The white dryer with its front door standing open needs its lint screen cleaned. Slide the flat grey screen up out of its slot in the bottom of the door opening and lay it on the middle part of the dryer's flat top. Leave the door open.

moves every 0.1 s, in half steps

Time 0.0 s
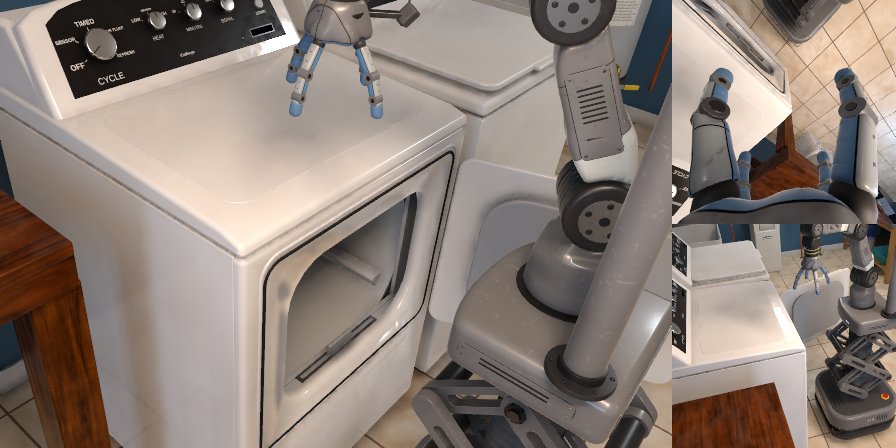C535 R504586451501600500436501423126t500427623i572500623m500572623r428500623e569546437

R503498501
R503502501
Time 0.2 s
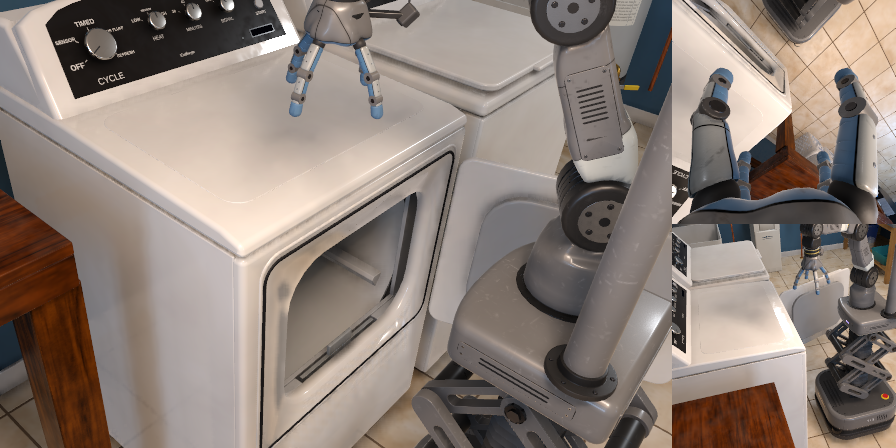C535 R504586451501600500436501423126t500427623i572500623m500572623r428500623e569546437

R503516501e500518500
R503532501e502536499
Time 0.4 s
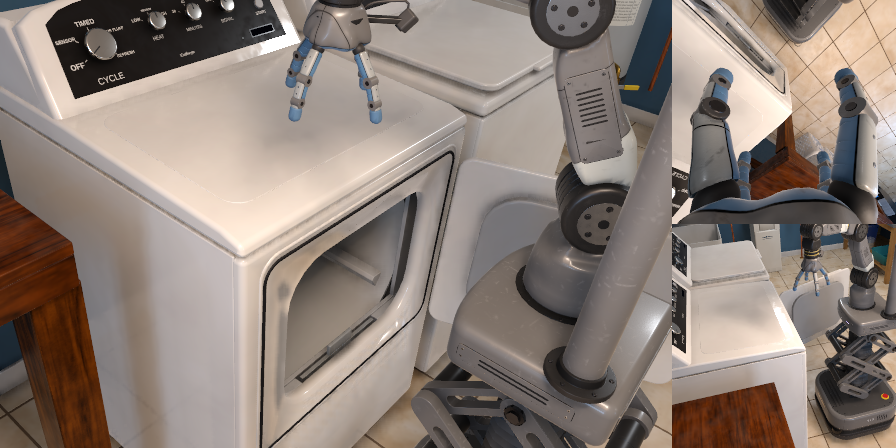C535 R504589451501600500436501423126t500427623i572500623m500572623r428500623e569547437

R504546500e502544499
R504548500e504542500
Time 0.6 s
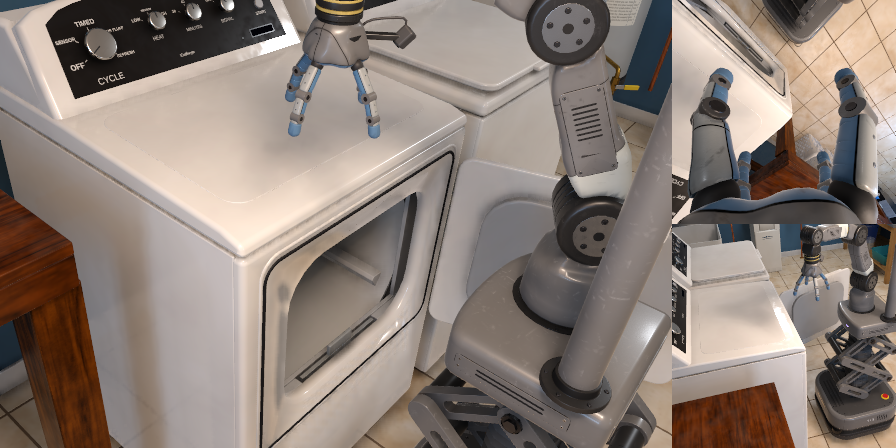C535 R504593451501600500436501423126t500427623i572500623m500572623r428500623e569551437

R504544500e502542499
R503538501e500544500
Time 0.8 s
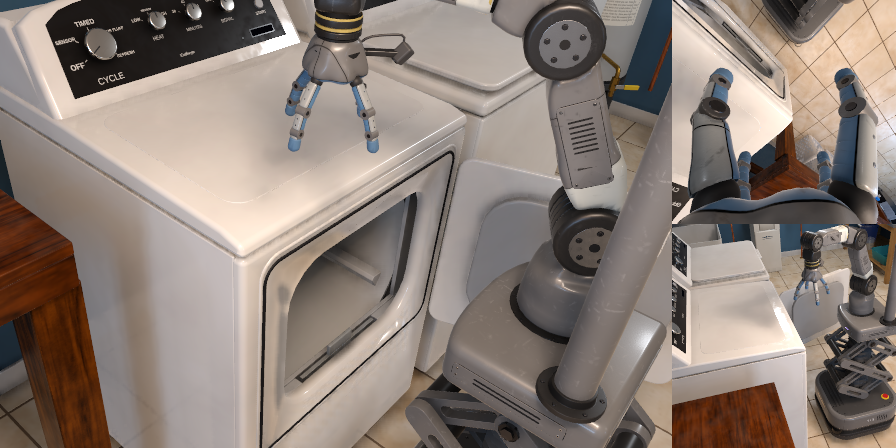C535 R504600451501600500436501423126t500427623i572500623m500572623r428500623e569556437

R503534501e498544501
R503524501e496542502
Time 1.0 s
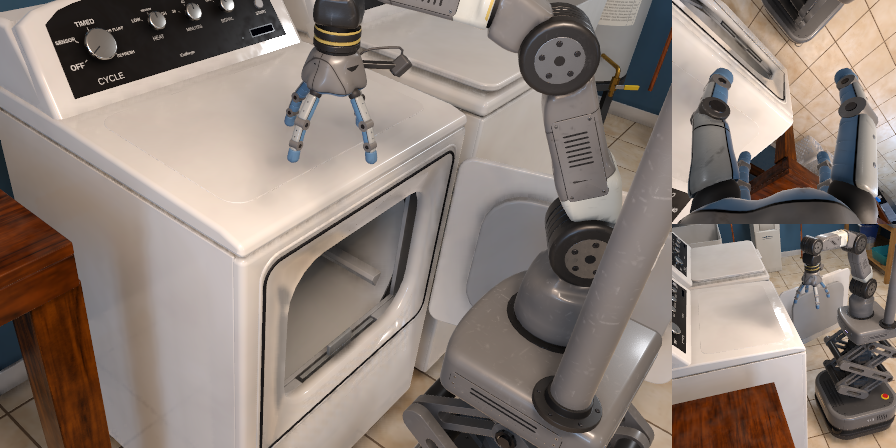C535 R504603451501600500436501423126t500427623i572500623m500572623r428500623e569561437

R503508501
hold
